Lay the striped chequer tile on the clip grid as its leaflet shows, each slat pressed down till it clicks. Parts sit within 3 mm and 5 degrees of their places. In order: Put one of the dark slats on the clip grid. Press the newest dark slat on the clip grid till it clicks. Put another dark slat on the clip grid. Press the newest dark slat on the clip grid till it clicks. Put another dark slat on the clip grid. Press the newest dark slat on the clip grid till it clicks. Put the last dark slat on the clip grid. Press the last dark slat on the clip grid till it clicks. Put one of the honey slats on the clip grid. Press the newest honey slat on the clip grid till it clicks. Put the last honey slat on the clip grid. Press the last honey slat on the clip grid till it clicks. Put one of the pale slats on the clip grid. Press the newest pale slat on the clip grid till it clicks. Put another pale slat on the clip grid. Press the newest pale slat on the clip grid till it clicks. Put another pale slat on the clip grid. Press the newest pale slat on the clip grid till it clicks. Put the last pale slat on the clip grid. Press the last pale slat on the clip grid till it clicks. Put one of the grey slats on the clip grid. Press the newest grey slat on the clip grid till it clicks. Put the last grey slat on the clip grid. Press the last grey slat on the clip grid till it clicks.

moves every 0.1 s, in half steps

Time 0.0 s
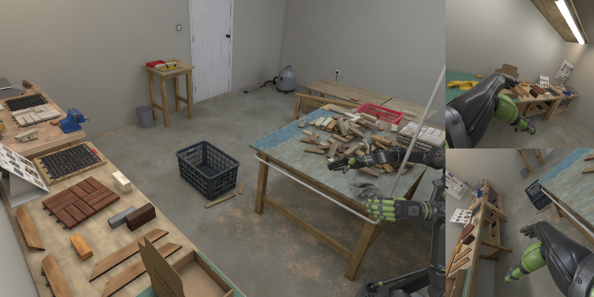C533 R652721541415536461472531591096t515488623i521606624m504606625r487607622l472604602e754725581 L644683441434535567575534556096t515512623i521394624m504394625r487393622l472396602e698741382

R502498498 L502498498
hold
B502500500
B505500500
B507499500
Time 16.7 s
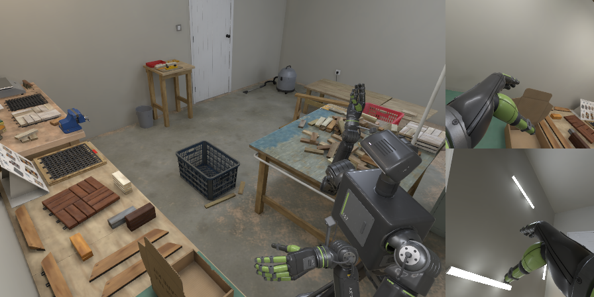C533 R659624571466407514567487573096t515488623i521606624m504606625r487607622l472604602e643745539 L533683384417535544555534576096t515512623i521394624m504394625r487393622l472396602e601740344

B535440516
B536439516
B538438516
B538437516
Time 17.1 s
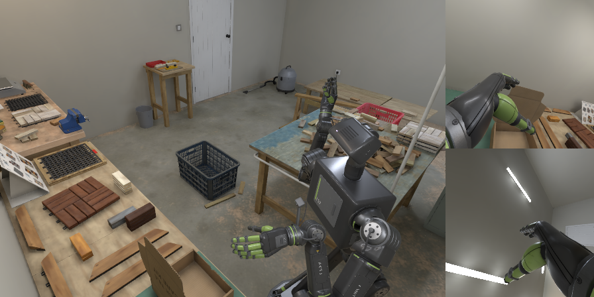C533 R633624595466407512563487576096t515488623i521606624m504606625r487607622l472604602e618745562 L516683402415535540551534579096t515512623i521394624m504394625r487393622l472396602e586740365

B538436516
B539435517
B539435517
B539435517
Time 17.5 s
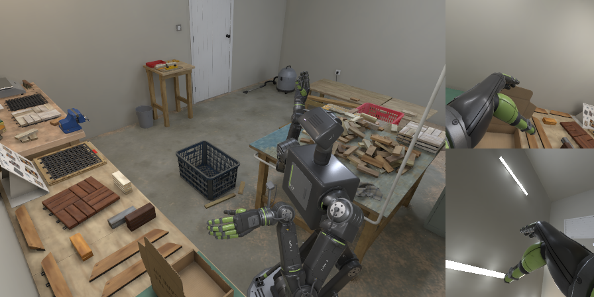C533 R603624619465407510559487579096t515488623i521606624m504606625r487607622l472604602e590745585 L496683420413535536547534581096t515512623i521394624m504394625r487393622l472396602e568740387

B539434517
B539434518
B539434518
B540434517
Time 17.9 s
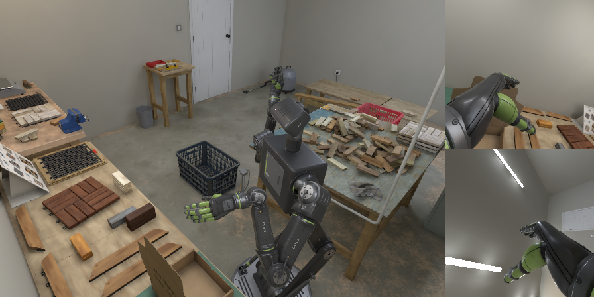C533 R572624641465407509555487582096t515488623i521606624m504606625r487607622l472604602e561745607 L475683437412535531543534584096t515512623i521394624m504394625r487393622l472396602e549740408

B540434517
B539434517
B538435517
B538436517
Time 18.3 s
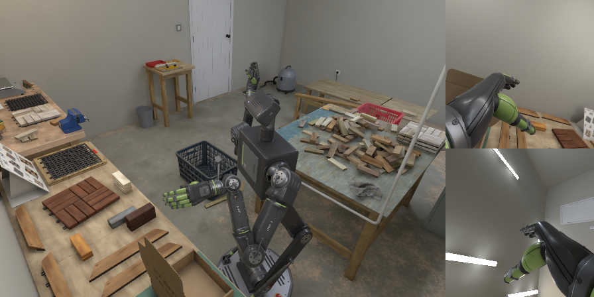C533 R539624662464407507551487585096t515488623i521606624m504606625r487607622l472604602e530745627 L453683454410535526538534586096t515512623i521394624m504394625r487393622l472396602e529740428

B538436517
B538437516
B537439516
B536440516
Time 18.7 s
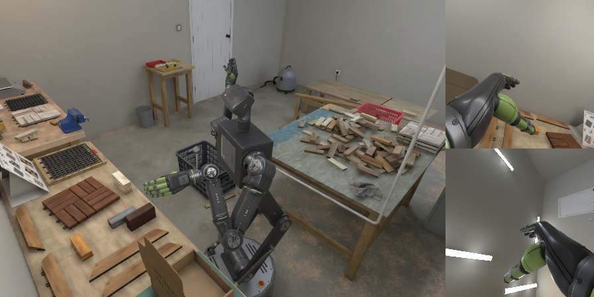C533 R511624678464407505547487587096t515488623i521606624m504606625r487607622l472604602e500745645 L434683466409535523535534588096t515512623i521394624m504394625r487393622l472396602e508740446

B535441515
B534442515
B533444514
B532446514
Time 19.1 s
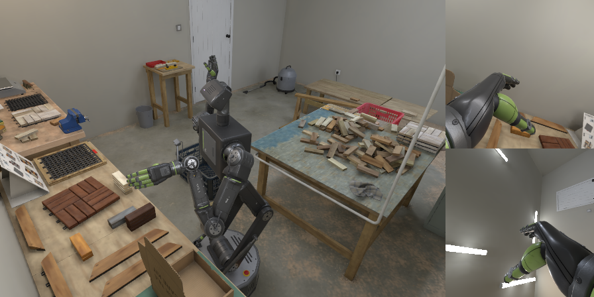C533 R477624696464407503542487590096t515488623i521606624m504606625r487607622l472604602e471745660 L411683480408535518530534589096t515512623i521394624m504394625r487393622l472396602e489741461

B531447514
B530449514
B529451513
B528453512
